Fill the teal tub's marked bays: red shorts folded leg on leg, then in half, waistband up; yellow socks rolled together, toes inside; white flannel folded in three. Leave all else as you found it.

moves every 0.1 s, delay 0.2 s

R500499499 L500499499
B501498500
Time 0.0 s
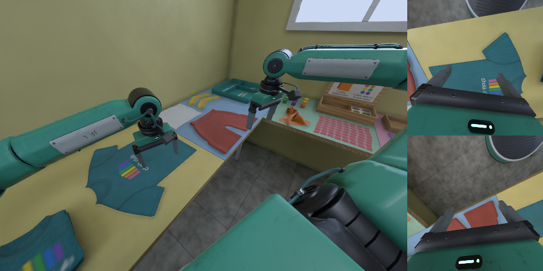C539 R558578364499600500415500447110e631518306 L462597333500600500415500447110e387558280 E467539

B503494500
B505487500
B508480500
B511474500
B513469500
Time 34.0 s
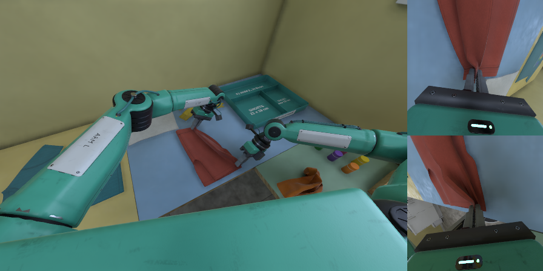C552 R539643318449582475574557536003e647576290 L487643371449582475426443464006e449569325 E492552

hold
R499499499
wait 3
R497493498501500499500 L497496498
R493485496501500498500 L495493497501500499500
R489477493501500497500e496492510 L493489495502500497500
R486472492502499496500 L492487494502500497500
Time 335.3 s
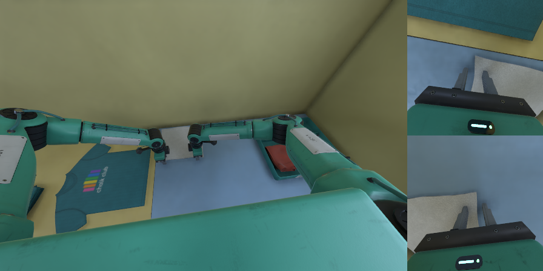C552 R492682351500600500513500401034e579599331 L445681344500600500487500599035e380569307 E492552

R501502499500501500500 L500502499499500501500
R500499499500500500500 L500499499500500500500
hold
hold
R501500499
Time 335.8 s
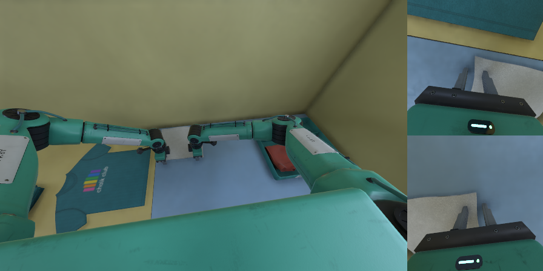C552 R492682351500600500513500401034e579599332 L445681344500600500487500599035e380570308 E492552

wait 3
L500500499499500501500
R501501499 L500501499
hold
R500501499 L500501499
hold
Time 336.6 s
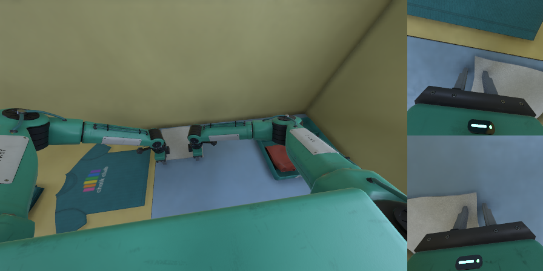C552 R492682351500600500513500401034e579599331 L445681344500600500487500599035e380570308 E492552

R501502499 L500502499
hold
R501501499500501499491 L500501499500500500491
R500501500 L500501500
R500501502499500500483 L500502502499500500488
R500501504 L500501503
R500502505500500500475 L500501503500500500491
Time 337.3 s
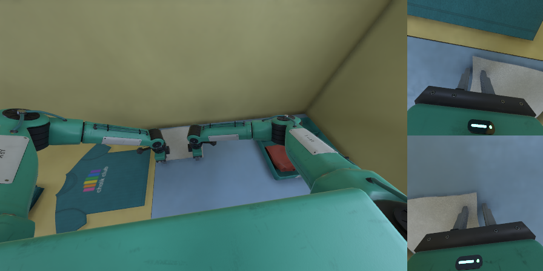C552 R492682351500600500512500401034e579599332 L445682345500600500487500599018e381570308 E492552

R500501504 L499502504
R501501504 L499502504500500500491
R500502505500500500495 L499501504
R500502505 L498502504
R500502504 L499503503
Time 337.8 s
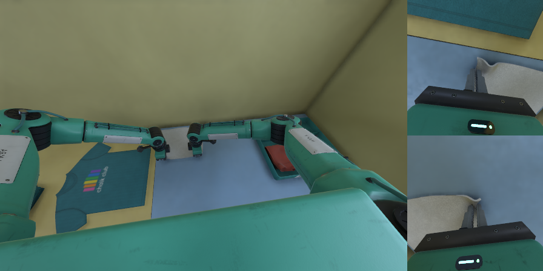C552 R492682354500600500513500401004e578599332 L445681347500600500487500599004e381570309 E492552

R501501502 L499503501
L499502500
hold
hold
R501502501
hold
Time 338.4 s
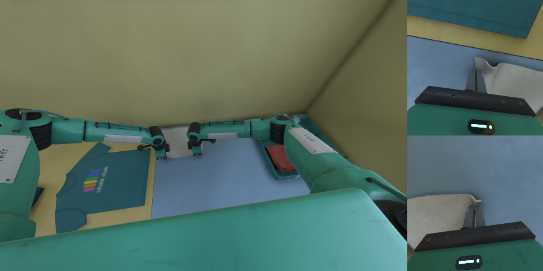C552 R492682355500600500513500401004e578599332 L445681348500600500488500599002e381570309 E492552

R502501498 L500501497
R502501494 L501501493
R503501488 L502500486
R504501482 L502500480
R505501479 L503501475
R504501476 L504501473
R504501475 L504501472
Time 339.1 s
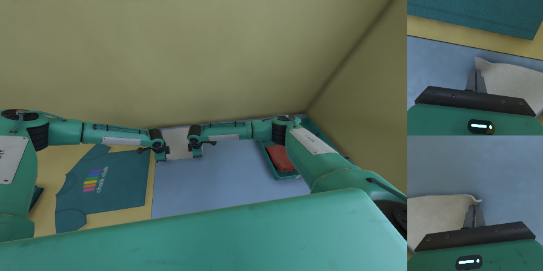C552 R492682350500600501513501401004e579600331 L445681343500600500488500599002e380570307 E492552

R505501474 L504501472
R505501475 L504501472
R505501475 L504501471
R505501475 L504501471
R504501475 L504501472
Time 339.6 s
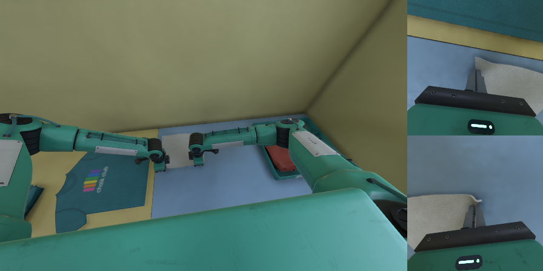C552 R494682338500600501513501401004e583602329 L447681329500600500487500599002e376571304 E492552

R504501476 L504501473
R504501478 L503501474
R504501482 L502501479
R503501486 L502501484
R503502491 L502501489
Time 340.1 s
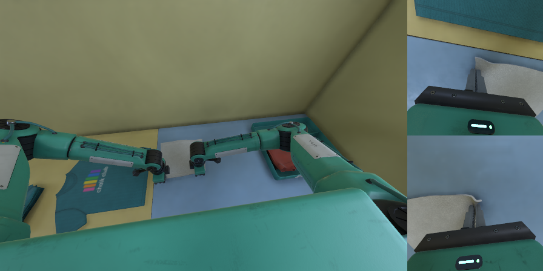C552 R495682324500600501513501401004e586605327 L449681314500600500487500599002e373574301 E492552

R502501495
hold
hold
L500501498500500500514
L500500498499500500510
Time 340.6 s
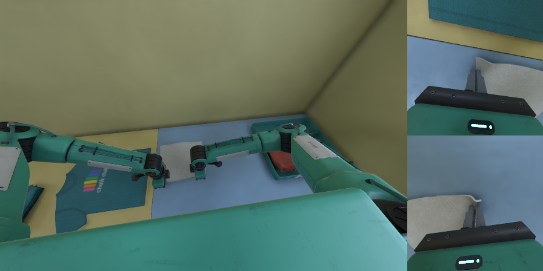C552 R496682322500600500513500401004e586605327 L449681311500600500487500599002e373575301 E492552

L500497499499500500523
L500494500
L500491501500500500527
L500489501
L500490501
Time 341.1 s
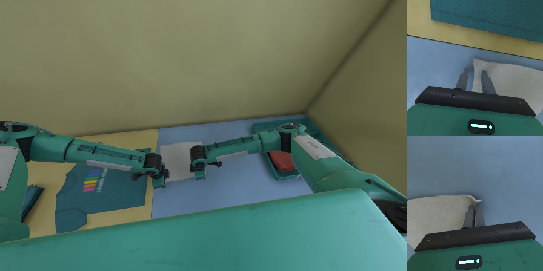C552 R496682321500600500513500401004e586605327 L449679311500600500488500599044e372573301 E492552

L501493501
L501496500
hold
hold
hold
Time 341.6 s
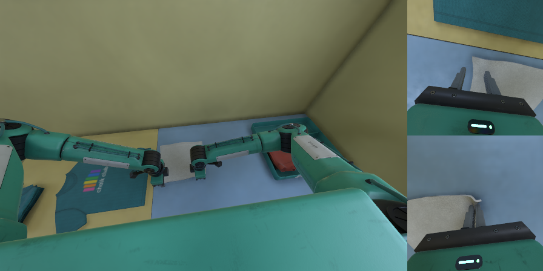C552 R496682322500600500513500401004e586605327 L449676312500600499488500599044e372571301 E492552

L501501499
L502503499
L502504499
L502505499501500500500
L501505499
L500505499
L500504499
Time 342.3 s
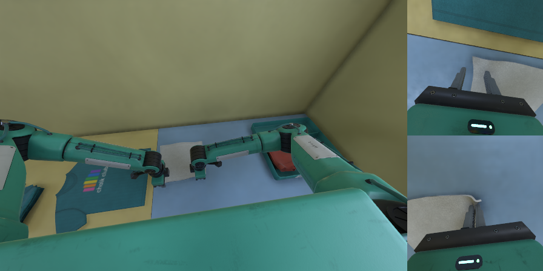C552 R496682321500600500513500401004e586605327 L450678311500600500488500599044e372573301 E492552

L501504499
L501503499
L500503499
L500502499
L500502499
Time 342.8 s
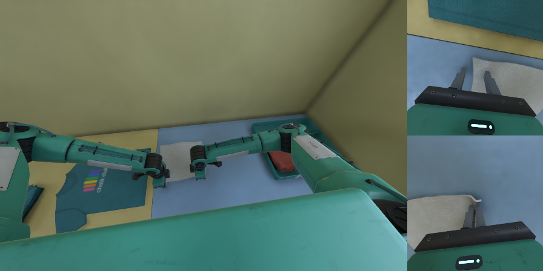C552 R496682321500600500513500401004e586605327 L450681311500600500488500599044e373575301 E492552

L500502499
R500499499 L500499499
hold
hold
R501500500
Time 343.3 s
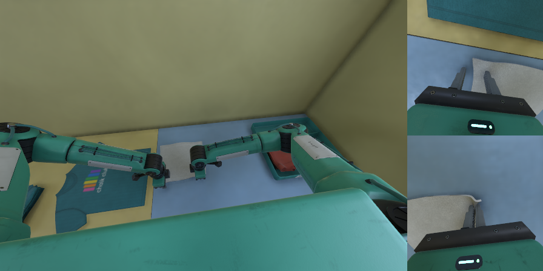C552 R496682321500600500513500401004e586605327 L450681311500600501488499599044e373575301 E492552

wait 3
L500501499
L500502499
L500502499
L500503499
hold
hold
L500503499
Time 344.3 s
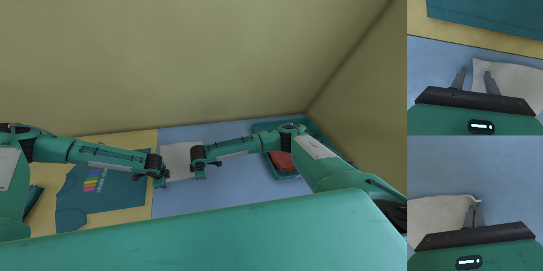C552 R496682322500600500513500401004e586605327 L450682312500600501488499599044e373575301 E492552

L500503499499500500491
L500503500
L500503500499500500491
L500503502
L500503502499500500491
L499503503
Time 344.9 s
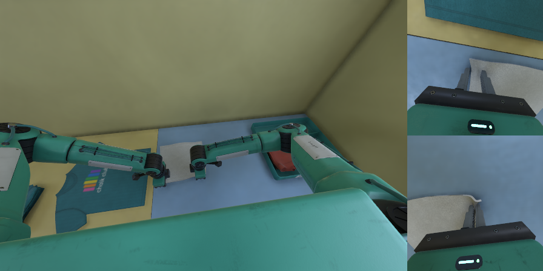C552 R496682322500600500513500401004e586605327 L450682312500600501488499599027e373575301 E492552

L499503503499500500492
L499503504
L500503503500500500491
L500503504
L499503503
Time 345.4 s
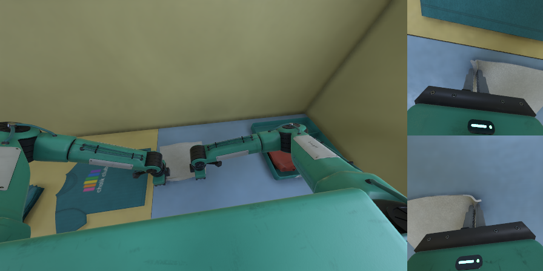C552 R496682322500600500513500401004e586605327 L449682314500600500488500599009e373575301 E492552

L499503503
hold
R500500499
hold
hold
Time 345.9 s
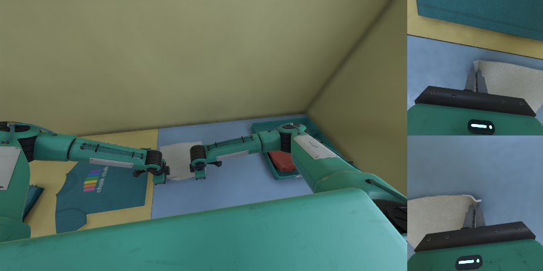C552 R496682322500600500513500401004e586605327 L449682315500600500488500599004e373575302 E492552

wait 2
R501496501 L500499502500499500500
R501491503 L499494504499499500500
R500486506499500500500 L499488507
R499483509498500500500 L499482509498500500500
R499482511497500500500 L499481511496500500500
R499483512495500500500 L499483512495500499500
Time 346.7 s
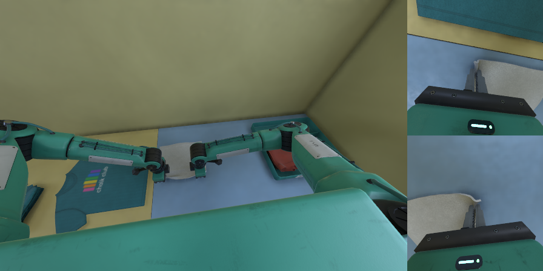C552 R496679323500600500513500401004e586604327 L449679317500600499487501599004e373573301 E492552

R499486512493500499500 L499485513493500499500
R499486513491500498500 L498487512490500499500
R499489512489500498500 L499490512489500499500
R499493511489500499500 L499493511490499498500
R498496510490500499500 L499495510490499498500
